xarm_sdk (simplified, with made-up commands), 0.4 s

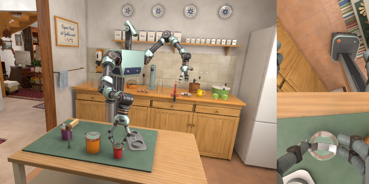R 560 -580 118, 9 -28 -96, -88 -48 6, 45, tips 0 -32 145, 12 31 146, -12 31 146. L 457 376 346, 0 0 -100, 0 -100 0, 126, tips 0 75 145, 12 -74 147, -12 -74 147. Base. Camera 1171 -1165 604, -62 75 -24, 76 65 5
right.set_servo_cartesian([560.0, -580.0, 117.7, 176.6, -16.5, -60.6])
right.set_gripper_position(305)
right.move_thumb(0.0, -31.5, 145.2)
right.move_index(11.5, 30.8, 146.4)
right.move_middle(-11.5, 30.8, 146.3)
left.set_servo_cartesian([456.7, 376.5, 346.1, 179.9, -0.1, 0.0])
left.set_gripper_position(850)
left.move_thumb(0.0, 75.1, 145.4)
left.move_index(11.5, -74.1, 146.5)
left.move_middle(-11.5, -74.1, 146.5)
base.move(0.0, 0.0, 0.0)

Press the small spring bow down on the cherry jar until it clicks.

right.set_servo_cartesian([560.0, -580.1, 104.5, 176.7, -16.4, -60.6])
right.set_gripper_position(311)
right.move_thumb(0.0, -32.3, 145.4)
right.move_index(11.5, 31.4, 146.1)
right.move_middle(-11.5, 30.7, 146.5)
left.set_servo_cartesian([457.0, 376.3, 345.9, 179.8, 0.0, 0.0])
base.move(-0.1, 0.0, 0.0)
